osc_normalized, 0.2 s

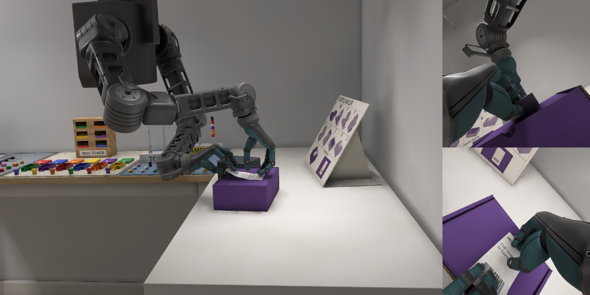R 471 -174 101, -30 -11 -95, 89 31 -32, 22, tips 15 28 124, 21 65 126, 4 66 125, -12 66 122. L 405 -179 100, 88 -9 -47, -47 5 -88, 0, tips 15 -37 124, 20 -48 125, 5 -48 124, -12 -45 121. Base. Camera 738 -1619 422, -24 96 -17, 97 24 -5

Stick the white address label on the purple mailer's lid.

[0.002, 0.006, -0.048, 0.000, 0.000, 0.000, 0.54, 0.000, 0.000, 0.000, 0.000, 0.000, 0.000, 0.000, 0.000, 0.000, 0.000, 0.000, 0.000, 0.000, 0.000, 0.000, 0.000, 0.000, 0.000, 1.00, 0.000, 0.000, 0.000, 0.000, 0.000, 0.000, 0.000, 0.000, 0.000, 0.000, 0.000, 0.000, 0.000, 0.000, 0.000]
